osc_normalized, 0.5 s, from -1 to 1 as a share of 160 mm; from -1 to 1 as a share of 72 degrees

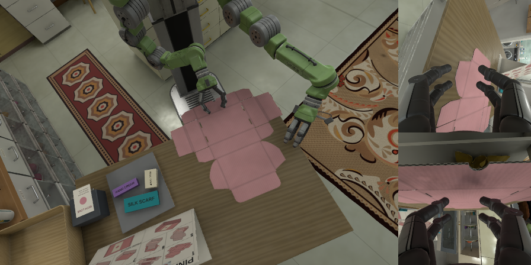R 525 -23 928, 82 -2 -58, 2 100 0, 57, tips 19 -36 147, 18 36 147, -18 36 147, -18 -36 147. L 811 193 952, 51 -59 -63, 21 -63 75, 49, tips 18 33 147, 18 -33 147, -18 -32 147, -18 32 147. Base. Camera 966 -162 1771, -39 3 -92, 37 92 -13

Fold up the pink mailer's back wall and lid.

[-0.018, 0.026, -0.137, 0.000, 0.000, 0.000, 0.04, 0.000, -0.009, 0.000, 0.000, 0.000, 0.000, 0.000, 0.000, 0.000, 0.000, 0.000, 0.000, 0.073, -0.062, -0.148, -0.076, 0.077, 0.096, 0.21, 0.000, 0.000, 0.000, 0.000, 0.000, 0.000, 0.000, 0.000, 0.000, 0.000, 0.000, 0.000, 0.000, 0.000, 0.000]
